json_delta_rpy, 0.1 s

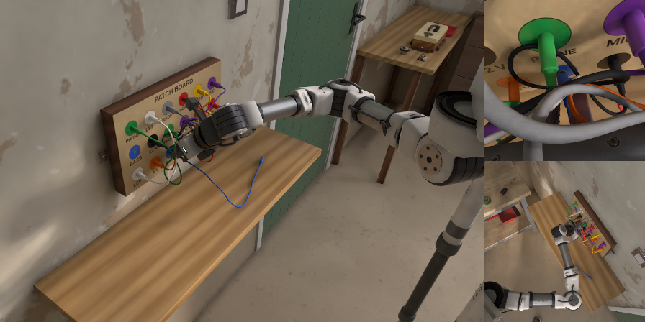R 841 10 994, 69 -17 -70, -23 -97 1, 12. Base. Camera 417 737 1608, 26 -75 -61, -93 -36 5

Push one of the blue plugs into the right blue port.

{"arm": {"position": {"x": 2.4, "y": -0.2, "z": 0.1}, "grip": 0.00}}
